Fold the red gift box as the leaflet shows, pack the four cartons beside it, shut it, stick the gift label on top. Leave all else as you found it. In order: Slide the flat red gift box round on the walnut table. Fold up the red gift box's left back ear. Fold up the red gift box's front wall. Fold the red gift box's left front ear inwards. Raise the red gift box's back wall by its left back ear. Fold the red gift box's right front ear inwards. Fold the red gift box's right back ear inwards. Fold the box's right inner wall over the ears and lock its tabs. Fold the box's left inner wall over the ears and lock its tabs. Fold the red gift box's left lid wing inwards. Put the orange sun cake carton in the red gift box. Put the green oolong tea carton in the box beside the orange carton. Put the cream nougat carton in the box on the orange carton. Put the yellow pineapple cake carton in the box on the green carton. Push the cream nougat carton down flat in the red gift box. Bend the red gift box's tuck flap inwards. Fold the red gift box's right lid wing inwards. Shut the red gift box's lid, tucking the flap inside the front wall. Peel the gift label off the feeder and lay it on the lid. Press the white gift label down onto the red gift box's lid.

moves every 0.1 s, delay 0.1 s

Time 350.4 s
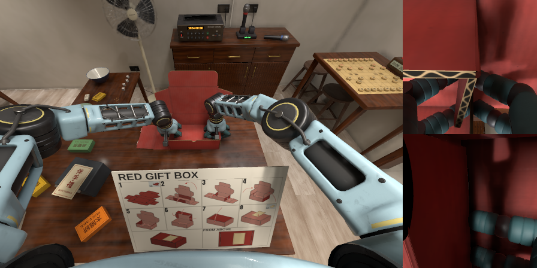C552 R521652366509600502400509501006t519484607i519506604m481507605r481486608e550561307 L467643365501594534400501499000t518498626i519485628m481495622r481509622e415560301 E500553

R501501497498500502500 Lt500495497i500506498m500503499r500496498
R502499497498500504500e511500503 L500500501494500501500t500501500i500500501m500499500r500501500
R502497497498500506500 L500497501489501501500t500502502i500498502m500497500r500503500
R502497498499500509500 L500494501485501498500t500504503i500496503m500494500r500505500
R502498498500500509500e520502503 L501491499485502495500t500532509i500475505m500477493r500522492
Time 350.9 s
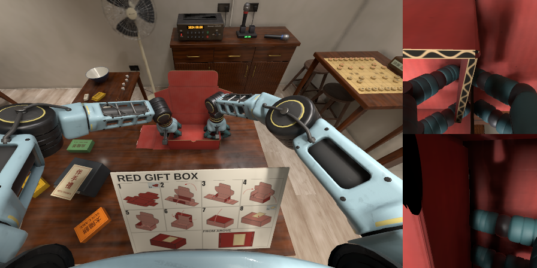C552 R521651364506600500400506501006t519484608i519507606m481507606r481485609e553559306 L467643364501597526400501500002t518501628i519483630m481492623r481512622e417559300 E500553

R502502498500500508500 L501489499489503490500t501556506i500456503m500463503r500534502
R501506498 L501488499492503487500t501559500i500455499m500464509r500535509
R501509498 L500488499495503484500t501553489i500477497m500477510r500523511
R501511498e502515497 L502489499496502483500t500536485i500496497m500487506r500510507
L507488499497502482500t500524487i500507499m500495502
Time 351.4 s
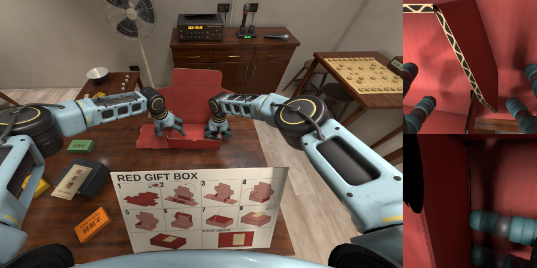C552 R521651365501600501400501501006t519485608i519507605m481507605r481486609e557561307 L467638364518597514402518503112t519573627i519442632m481454630r481549630e414561299 E500553

L514488499497502482500i500509500m500498501
L525492497497502487500t500502498i500508499
L533496496498501492500t500495503
L538499493t500490507e516501508
L539500490t500487508e516500508
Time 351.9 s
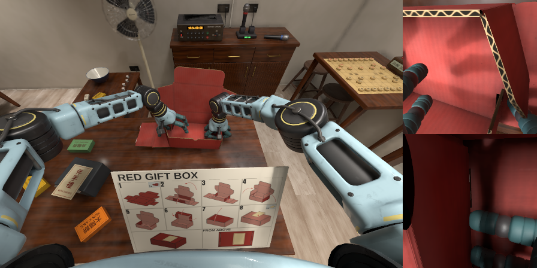C552 R521651365501600501400501501005t519485608i519507605m481507605r481486608e557562307 L477635363533594510406533504112t519581622i519452631m481452631r481549631e414563299 E500553

L535500487t500481508e512498506
L530501483t500481508i500510500m500510500r500490500
L525501480
L522500479t500486506
L517501483
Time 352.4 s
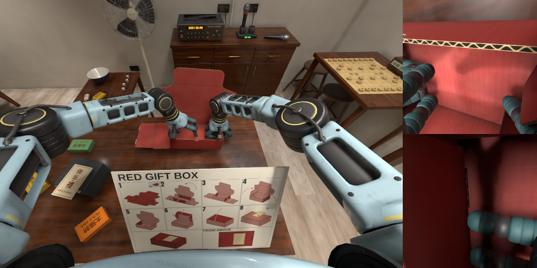C552 R522651365501600501400501500006t519483608i519506604m481507605r481486608e558562307 L487635357532594510405532504099t518576625i519461631m481460631r481541631e417562301 E500553

Lm500501500
Lt500481508i500501501
hold
hold
hold
L507486497t499481508i500498500m500498501r500502501
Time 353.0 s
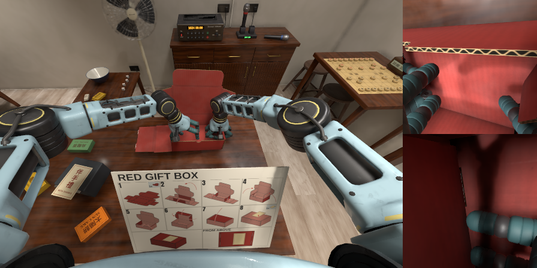C552 R522651365500600501400500500007t519483608i519505604m481507605r481486608e558561307 L489635356532594511405532503100t519578625i519462632m481461631r481539631e417561301 E500553

L506471497t499484508i500487502m500488502r500512502
L500457498499502499500t499487507i500476501m500477501r500523501
L489454501498502500500t500488507i500474499m500476499r500525499e489478498
L468465505497501504500t500485507r500524497
R498509497 L447480509496500507500t502484507r500524494
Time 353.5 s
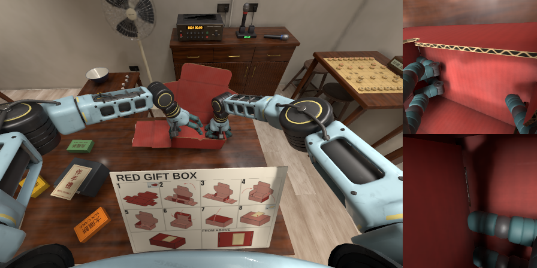C552 R520651365495600500400495499005t519485608i519507604m481511604r481488607e559561307 L487623355533594511406533504112t516576627i519440633m481440633r481551635e411555299 E500553

Rr500502498 L432493512495500511500r500521493
Ri500500502 L427502514495500512500t501499500r500508496
L426505514496500512500t500503499r500498500e486495492
L426505514496499512500r500494502e489495494
L425505514496499513500r500494502e492495495
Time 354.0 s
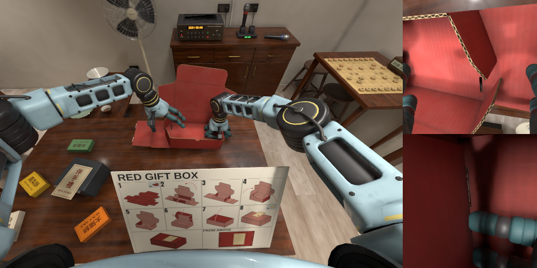C552 R521651365499600501400499500005t519485607i519506604m481509604r481488607e558562307 L461621360521598506402521502112t518564632i519434631m481435631r481571629e405553295 E500553

L425506514496499513500e495499497
L426507513497499514500e496499497
L426510511497499515500e498501498
L427514508498500518500e499502498
L429517504499500520500e500503501
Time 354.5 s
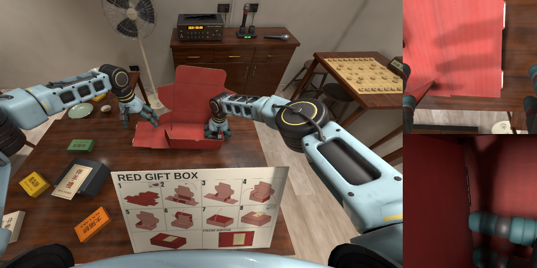C552 R521651365500600501400500500005t519485607i519506604m481508604r481488607e558562307 L432624364504600501400504500112t518566631i519434631m481434631r481566631e404552294 E500553

L434518502500500520500e500504501
L443517501500500519500e501505500
L461512500e501503500
L479506500500500508500
hold
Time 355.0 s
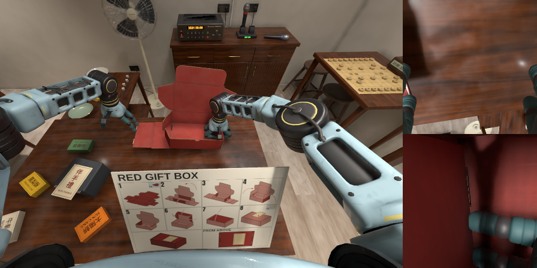C552 R521652365500600501400500500005t519485607i519506604m481508604r481488607e558562307 L409630365482598500402482501112t518566631i519434631m481434631r481566631e403554294 E500553

hold
L500500500
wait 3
L501499499
hold
hold
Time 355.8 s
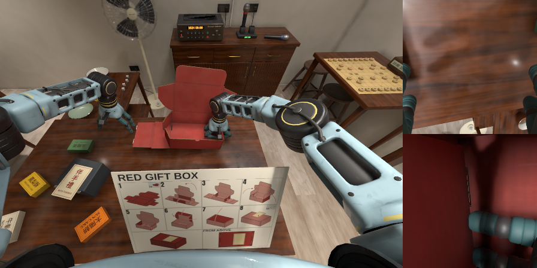C552 R521652365500600501400500500005t519485607i519506604m481508604r481488607e558562307 L407631365479598500402479501112t518566631i519434631m481434631r481566631e403554294 E500553

hold
R501507497499501498500t500502499m500499501r500502499
R501506497499501495500t500501500i500500501r500501500
R501505497499501492500t500499500i500501500m500501500r500499500
R501503497500500490500t500497500i500503500m500503500r500497500e482512496
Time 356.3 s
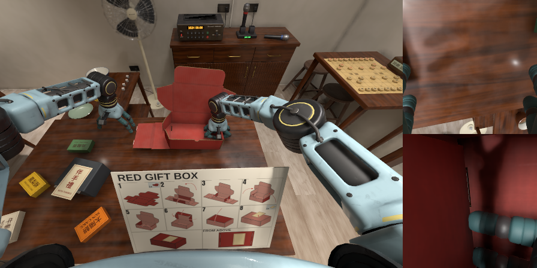C552 R521652365504600500400504500006t519484608i519506604m481509604r481487607e555562306 L407630365479598500402479501112t518566631i519434631m481434631r481566631e403553293 E500553

R501502497501501490500t500496500i500504501m500504501r500496500
R501499498501501492500i500503501
R501495498
R502491498499500499500t500502500i500502501m500502501
R502488498499500504500t500502500i500503501m500503501
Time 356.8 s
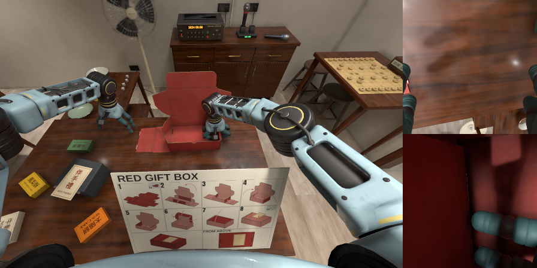C552 R521651364514599501401514501013t519481608i519509604m481512604r481483607e552563305 L407631364479598500402479501112t518566631i519434631m481434631r481566631e403553292 E500553

R503488498499500508500i500506501m500503501
R503492498500500511500i500506502m500503502r500499501
R503495498500500512500t500499501i500505502m500503502
R502498498500500509500i500504503m500503503r500498501
Ri500503503m500503503
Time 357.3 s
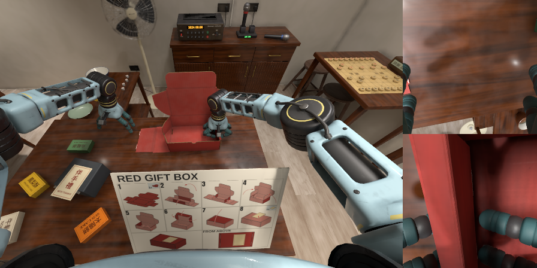C552 R521648364501600500400501501018t519482608i519516607m481516607r481482608e561560307 L407631364479598500402479501112t518566631i519434631m481434631r481566631e403553292 E500553

Ri500503502m500503502r500499501
Rr500499501
hold
Ri500501501
hold
R501499498
R502498497
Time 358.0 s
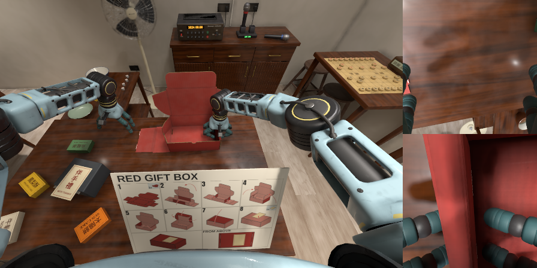C552 R521648364499600500400500501022t519481609i519519609m481519608r481481609e561560307 L407631364479598500402479501112t518566631i519434631m481434631r481566631e403553292 E500553

Rm500500501
R502498497
hold
hold
hold
R501500501500496500500t500504501i500495500m500495500r500505500
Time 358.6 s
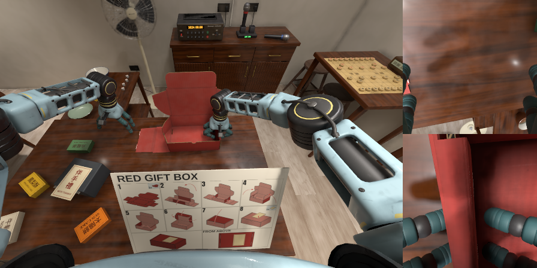C552 R521647363500600500400500500022t519481609i519519609m481519609r481481609e562560307 L407631364479598500402479501112t518566631i519434631m481434631r481566631e403553292 E500553

R500501504500492500500
Rt500505500i500495500m500495500r500505500
Rt500505500i500495500m500495500r500505500 L502500498
Rt500505500i500495500m500495500r500505500 L509502494500500498500
R501501499501499500500t500505500i500495500m500495500r500505500 L517505488500501496500
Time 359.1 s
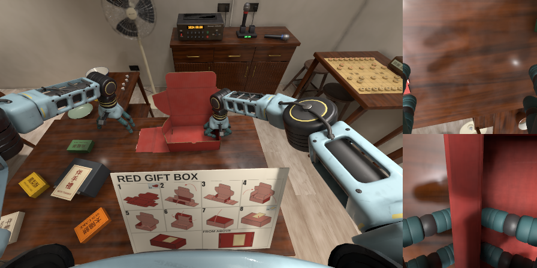C552 R521648365500600500400500494010t519487609i519513609m481513609r481487609e560561306 L407631364479598500402479501112t518566631i519434631m481434631r481566631e403553292 E500553

R501505499t500501500i500499500m500499500r500501500 L523507484500502494500
R501510498t500501498i500498498m500498498r500502498 L526508482500502493500
R501514498t500502497i500495496m500495496r500504496 L527509483500502492500
R501515499t500504497i500494495m500494495r500506496 L528509483499502492500
R501514499t500503498r500505497 L528509483499502492500
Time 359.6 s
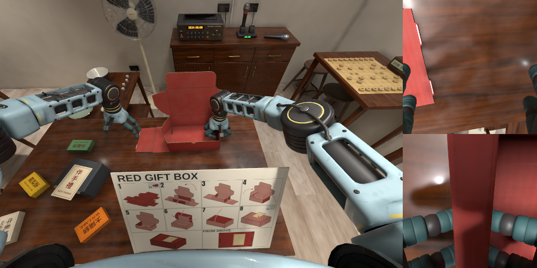C552 R521650365500600500400500493005t519490608i519511608m481510608r481489608e559563306 L416634359488599501401488503112t518566631i519434631m481434631r481566631e399554290 E500553

R502516499i500495498 L527509483499502492500
Ri500495498 L527510484499502492500
L526510486499503492500
L519508491
hold
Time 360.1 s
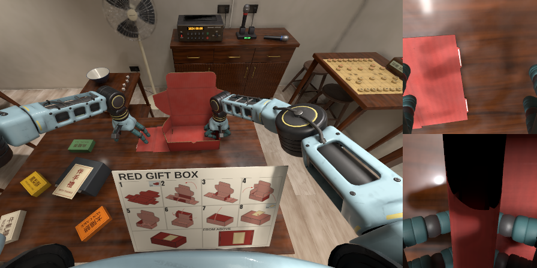C552 R521651367499600501400500493004t519490607i519510607m481510607r481490607e558565308 L427638354498600501400498506112t518566631i519434631m481434631r481566631e398557289 E500553

L505502499
hold
hold
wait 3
L501501503
L502501504
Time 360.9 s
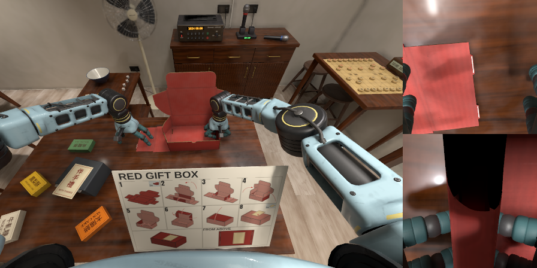C552 R521651367499600501400500493004t519490607i519510607m481510607r481490607e558565308 L429638353500600500400500507112t518566631i519434631m481434631r481566631e397557289 E500553

hold
hold
L501501502
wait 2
L514502503500500500500
L526503504e511499510
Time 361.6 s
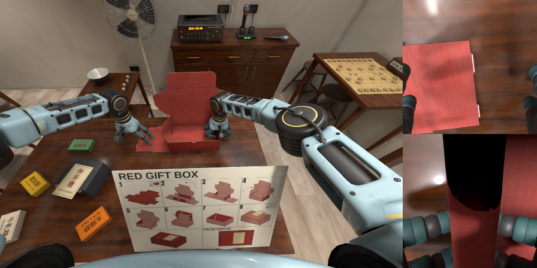C552 R521651367500600501400500493004t519490607i519510607m481510607r481490607e558565308 L429639353500600500400500507112t518566631i519434631m481434631r481566631e398557290 E500553

L537503506500501500500e518499516
L540502507
L540501509500497500500
L540501509500491500500
L540501509500488500500
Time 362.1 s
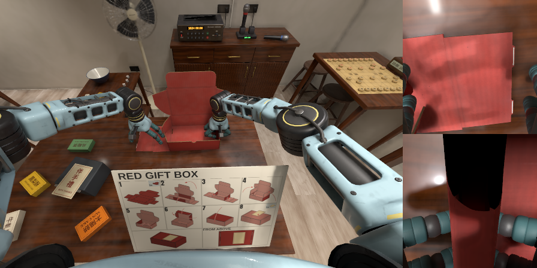C552 R521650367500600501400500493004t519490607i519510607m481510607r481490607e558564308 L444639356500600500400500504112t518566631i519434631m481434631r481566631e406557296 E500553

L540501508500488500500
L539501505500491500500
L538501501
L533501495
L527499490i500498499
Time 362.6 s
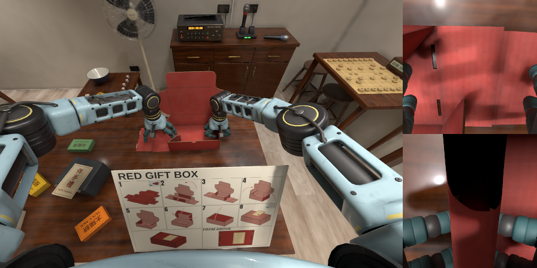C552 R521650367500600501400500493004t519490607i519510607m481510607r481490607e558564308 L459639357500600500400500493112t518566631i519435632m481434631r481566631e414559301 E500553

L517487491e501490502
L509473495i500497499
L499462500
L490458504500500500500i500498499
L472469509502500500500
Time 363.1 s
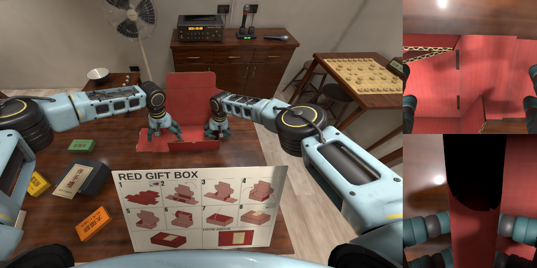C552 R521651367499600501400500493004t519490607i519510607m481510607r481490607e557565307 L462629354500600501400500492112t518566631i519433631m481434631r481566631e412554300 E500553

L455482515503500500500
L443495519505499500500i500501500
L440503522505498500500e477499485
L446512525507493500500
L457520528508489500500
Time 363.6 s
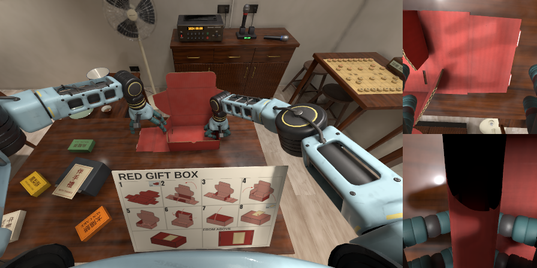C552 R521650367500600501400500493004t519490607i519510607m481510607r481490607e558565308 L442625361500600507401501490112t518566631i519434631m481434631r481566631e403552295 E500553

R502515498 L472531524507489500500
L486539517505491500500
L505535509503494501500
L521526504502496501500
L534514500501501501500
